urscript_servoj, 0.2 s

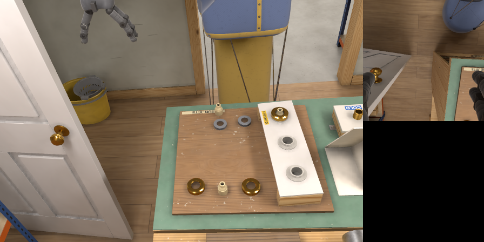R joints 3 131 7 126 -71 38 44, 497 -510 1228, 0 1 -100, 0 100 1, 152, tips 0 -92 177, 15 90 178, -15 90 178. Torso joints 676. Base. Camera 1565 -97 1880, -69 -13 -71, -6 99 -13
servoj([0.0576, 2.2890, 0.1271, 2.1939, -1.2343, 0.6705, 0.7678])
rq_move(0)
set_thumb([0.000, -0.092, 0.177])
set_index([0.015, 0.090, 0.178])
set_middle([-0.015, 0.090, 0.178])
set_torso([0.676])
set_base([0.000, 0.000, 0.0000])

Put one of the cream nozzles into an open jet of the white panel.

servoj([0.0502, 2.2932, 0.1349, 2.1964, -1.2317, 0.6706, 0.7759])
set_base([-0.001, 0.013, 0.0629])
